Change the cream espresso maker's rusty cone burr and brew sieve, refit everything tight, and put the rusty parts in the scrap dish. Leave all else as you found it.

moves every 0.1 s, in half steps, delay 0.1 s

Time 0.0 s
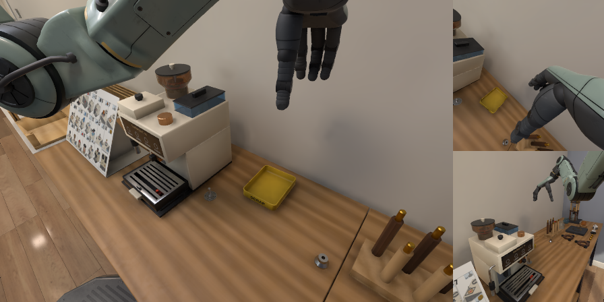C537 R530538345500600500549500587115t519487648i527625649m505626650r484626645e443519320

hold
Rm500498500
Ri497500500m500477498r500488501
Ri495500500m501448482r500451492
Ri493500499m502436455r502430465
Rm502454450r503440438
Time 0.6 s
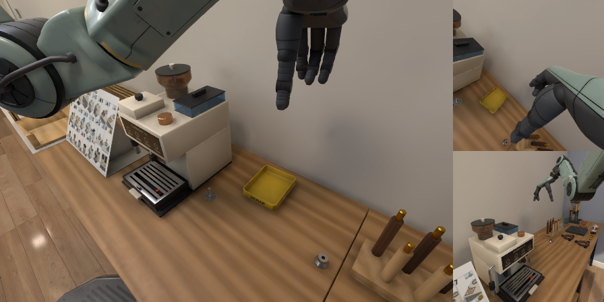C537 R530538345500600500549500587099t519487648i523624649m506585640r483592643e443519320

Rm502480464r504472445
Rm501495486
Rm500498492r500500491
Ri500501500m500500494
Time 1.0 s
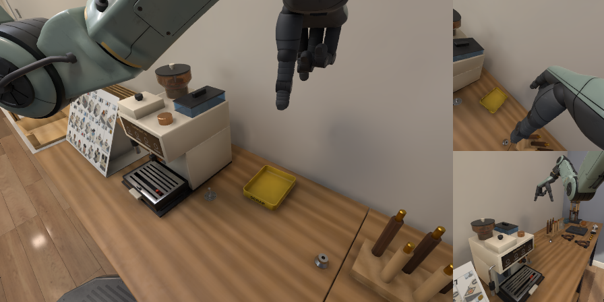C537 R530538345500600500549500587081t520487647i520621650m508553595r487548581e443519320

R490500513t500503501i500497500
R475500532t500507501i500494500
R457500555500502500500t500510501i500491500
R442500573t500511500i500490500
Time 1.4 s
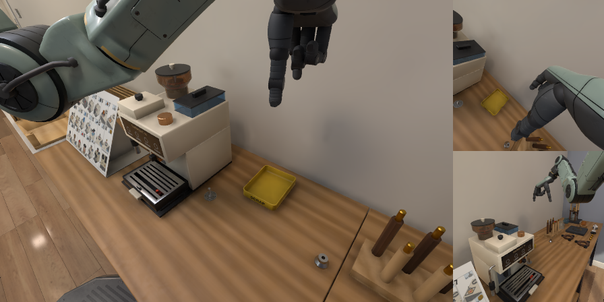C537 R527538349500600500549500587073t520492649i520616650m508553589r487548580e442521322

R434500583500502500500t500510500i500490500
R433500585502504499500t500510500i500489500
R433500585t500511500i500489500
R432500584501504502500t500511500i500489500
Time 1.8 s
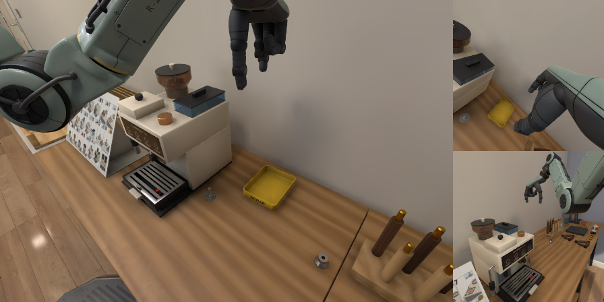C537 R512538367501600500551499586053t520505649i520602650m508553589r487548580e432530330

R432500584501506502500t500511500i500490500
R433500585t500510500i500490500
R433500585501504502500t500510500i500495500
R433500585503506500500t500499500i500499500
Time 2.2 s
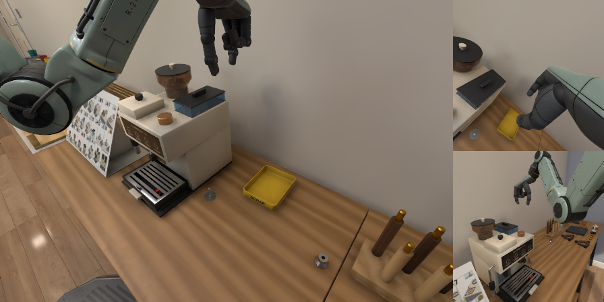C537 R497538386501600501554499584034t520518649i520589650m508553589r487548580e423536339

R433500585t500511498i501486497m500500499r500501498
R432500584500504500500t499500500i500498500m500500501r500500499
R432500584500506500500t500504500i499500500m500500501
R433500585503504500500t500508499i500495499m500499500
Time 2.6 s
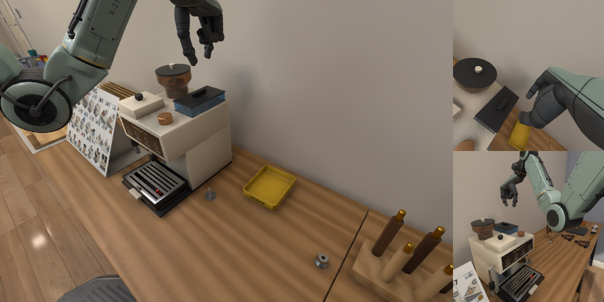C537 R482538405502600501558498582025t519524648i520583649m508553589r487548579e414540348

R433500585503504500500t502524495i503478494m500500496r500501497
R435500584t500500501i500502500m500499500r500500501
R435500581502502499500i498511503m500500501
R437500580502502499500t499487502
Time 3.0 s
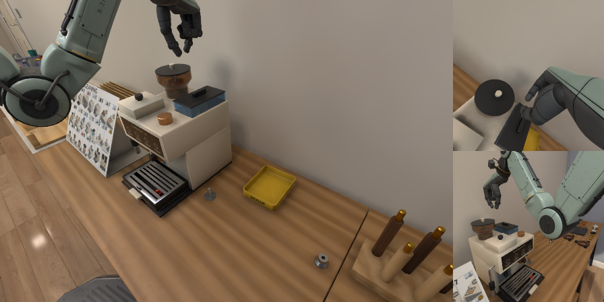C537 R468538424502600502560497580010t520535648i521576648m508552588r487548579e406542356

R446500569t500495500i499505501
R460498549501502502500
R478498527
R492500509
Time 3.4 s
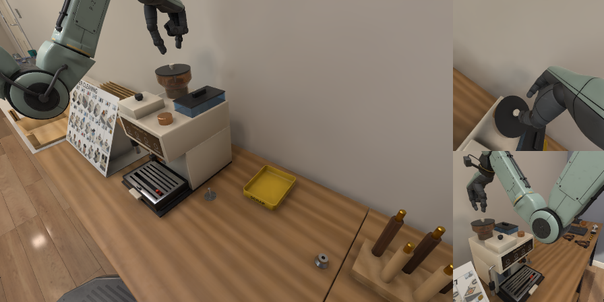C537 R457538437502600502561497579024t519526648i520586650m508552589r487548580e400541363

hold
hold
R502504499i500499500
R499522490t500504500i500495500
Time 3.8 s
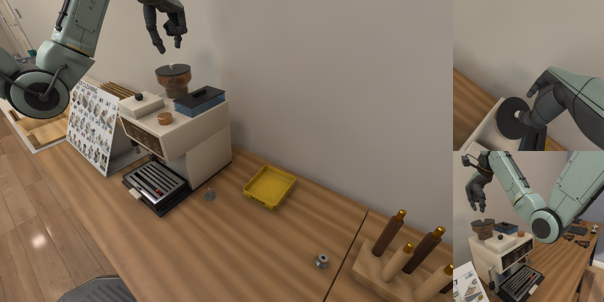C537 R457538437502600503561497579024t519526648i520586650m508552589r487548580e400541363

R499542483t500505500
R500548484
R501544489t500503500i501495499r500500499
R500538494t501513497i502484496m500500498r500501497
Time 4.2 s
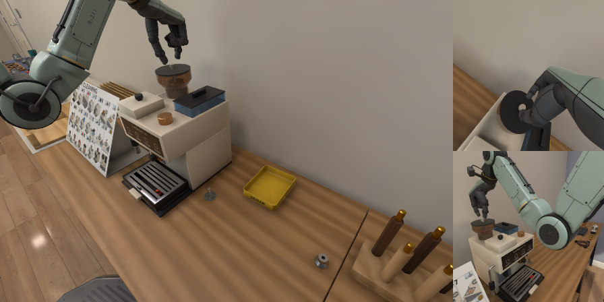C537 R456546434502600503561497579017t520530648i520582650m508552589r487548580e396544359

R500530500t500501500i500499500m500500501r500501500
R498518501i499505501r500500501
Rt499494502
Rt499493502
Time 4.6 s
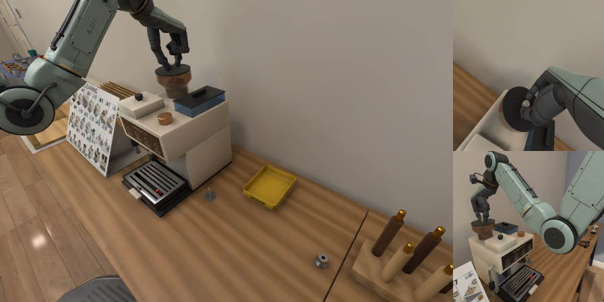C537 R456550434502600503561496579009t520537647i520579650m508552590r487549580e394546356

Rt500492502i500501500
Rt499494502i500499500
R499504498t500495501i501495500
R499498498t500496501
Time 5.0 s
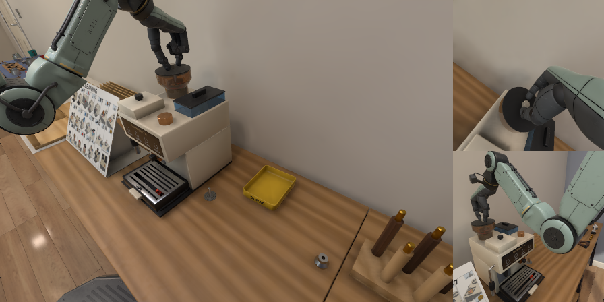C537 R457550434502600503561497579011t520536648i520580650m508552590r487548580e394546356

R500496500i500495500
Ri500496500
R500498500i500496500
R500500500i501495500
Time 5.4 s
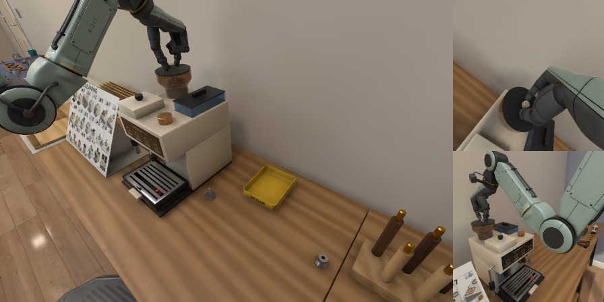C537 R457550434502600503561497579011t520533649i521574650m508552590r487548580e394546356

Ri501495500
Ri501495500
Rt500501500i500499500
Rt500505499i500496498m500500499r500500499
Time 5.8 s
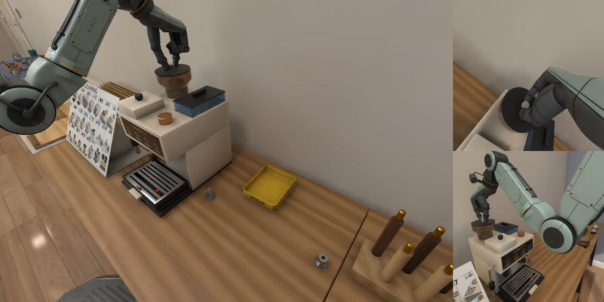C537 R457550434502600503561497579009t519532649i522569651m508552590r487548580e394546356

Rt501511498i501491497m500500496r500500497
Rt501515496i502486495r500500496
Rt501511497i502489496m500500496
Rt501512497i502487496m500500496r500500497
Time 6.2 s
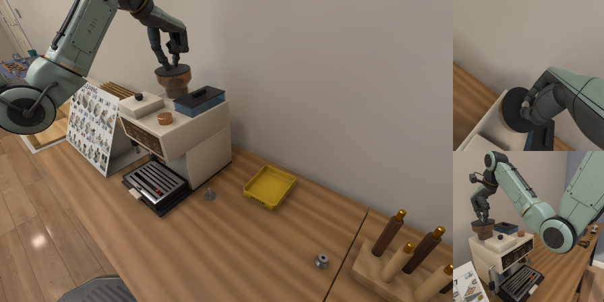C537 R457550434502600503561497579005t520536648i522568650m508552586r487549576e394546356

R500498500m500500496r500500497
R500484500t501512497m500500496r500500497
R500470497t501513497i502487495m500500496r500500497
R505458488m500500496r500501497
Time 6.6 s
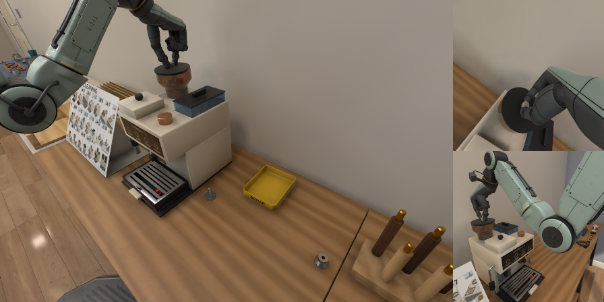C537 R457548434502600503561497579005t519536648i522568650m508552582r487549573e395546357

R512456477i502486495m500500496r500501497
R525462455t502514496r500501497
R538474434m500501498
R547488416500498500500m500501498r500501498
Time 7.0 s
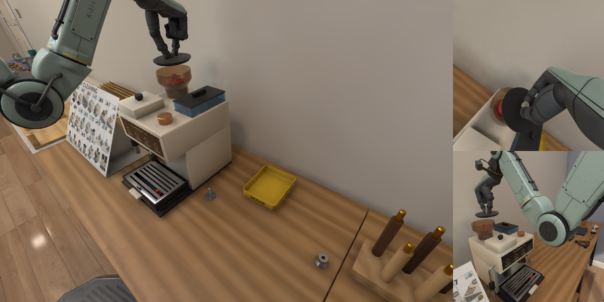C537 R460540429502600503561496579005t519536648i522567650m508552577r487550570e399544358

R553502408
R553514405
R552522406m500501500r499501499
R550530410499498498500
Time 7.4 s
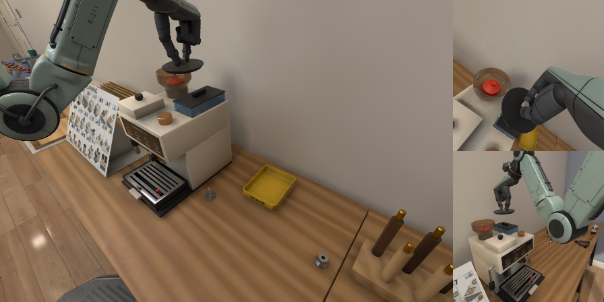C537 R472541407502600503561496579005t520536648i522567650m508554576r487551568e403545349

R550538413
R548546415498498501500
R547550416
R546556419
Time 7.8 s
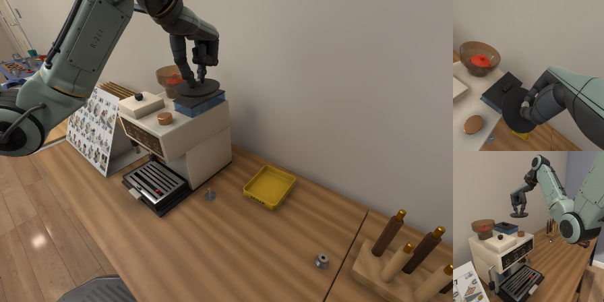C537 R483550387501600503559497581006t520536648i522567650m508554576r486551567e404546339

R545562423499498498500
R540568427
R538574431
R535580436
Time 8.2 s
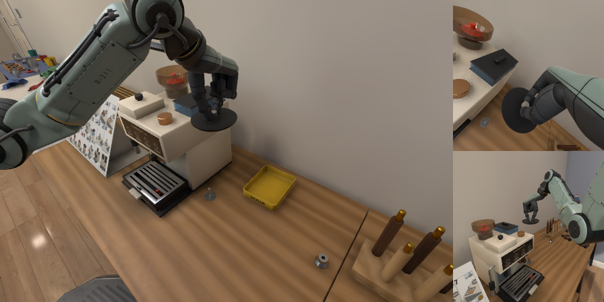C537 R493564370502600503558497581006t520536648i522567650m508554576r486551567e403548331

R533584440499498498500
R531588447
R528592453
R522596458
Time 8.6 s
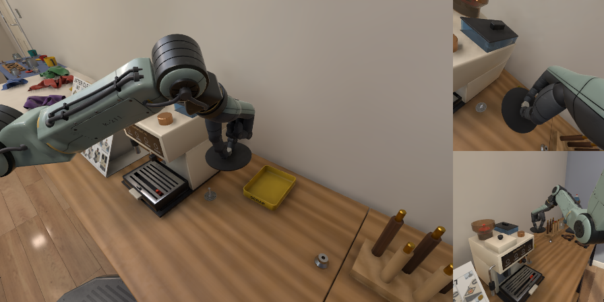C537 R500583358501600503557497582006t520536648i522567650m508554576r486551567e403548327

R520600465499498498500
R517602470
R515602477
R511606482
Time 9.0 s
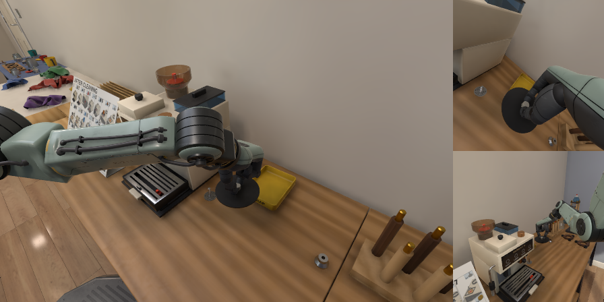C537 R505606350501600503557497582006t520536648i522567650m508554576r486551567e405547324

R507604489
R503592495
R503574497500498497500
R500558500
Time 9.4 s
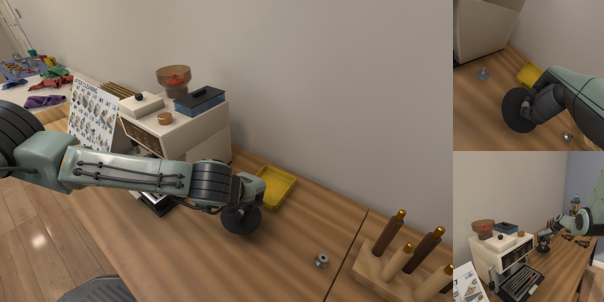C537 R506628347501600503556497583006t520536648i522567650m508554576r486551567e410545323

R501540502
R500520503
R500506500
hold
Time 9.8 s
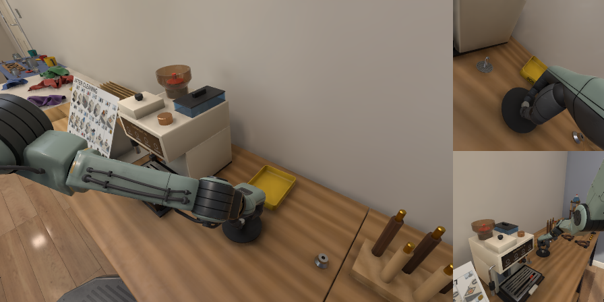C537 R506635347502600503556496583006t520536648i522567650m508554576r486551567e414542322

hold
Rt501510497i502489496
Rt500503499i500496499
Rt500499500i500501500
R498496501
R498484501i500501500
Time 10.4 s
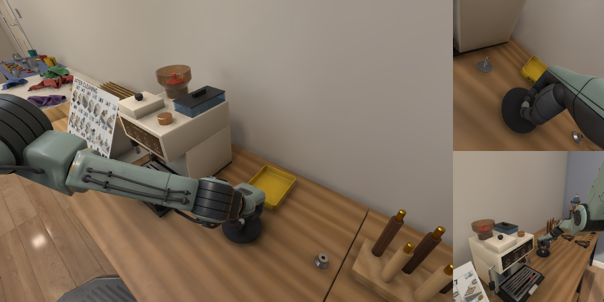C537 R506635347502600503556496583007t519535648i522568650m508554576r486551567e414542322

R500466500t500499500i500501500
R501446502t500497500i499503500
R500430506t500493500i498509499m500498503r500499504
R497416515t500491500i498513499m500499504r500499506
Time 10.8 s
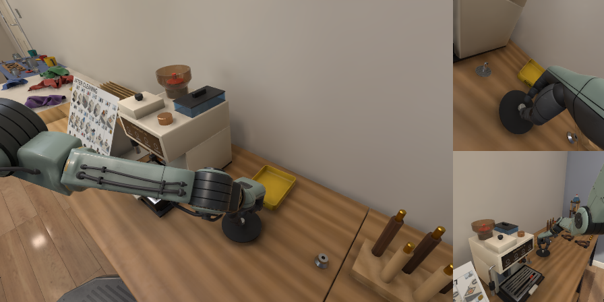C537 R506628348503600503556496583010t519534648i521570650m508554576r486551567e411544323

R498402523498502501500t500490500i498514500m500499509r500499507
R496398535t500490500i499513500m500501506r501499507
R493400545t500489500i499512500m500500503r501499506
R490404553501502502500t500489500i500511500m500500503r500499505
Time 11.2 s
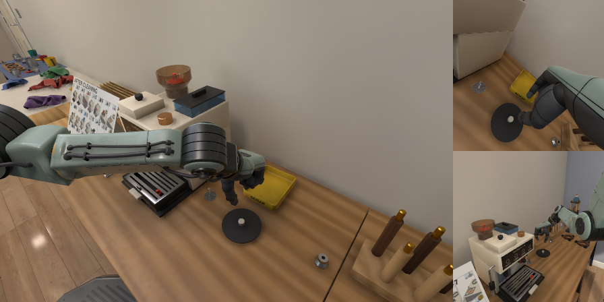C537 R506607352503600502557497582028t519522648i520586650m508553584r486550575e405547325

R488408560t500488500i500511500m500499505
R484414568t500488500i500511500r500499501
R480420572500500503500t500488500i500511500
R475424576500502503500t500489500i500511500
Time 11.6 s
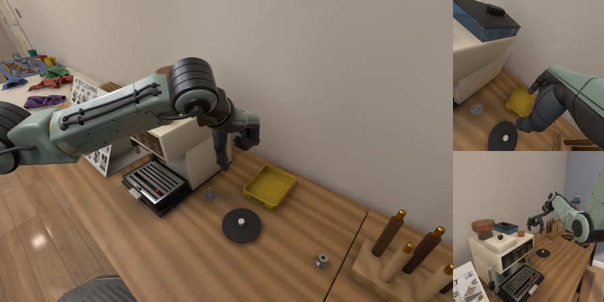C537 R503587365503600502558497582050t519508649i519601650m508552589r486549580e404547329

R472428579t500489500i500511500
R469434581t500489500i500511500
R465438582500502500500t500490499i500510500
R459442585t501494499i501508499
